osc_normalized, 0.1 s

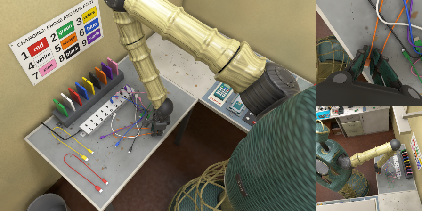R 328 -405 21, 6 0 -100, -8 -100 0, 15. Camera 506 108 1117, -17 -51 -84, -98 20 7

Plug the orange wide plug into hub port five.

[-0.120, -0.052, 0.028, 0.011, 0.087, 0.003, 0.79]
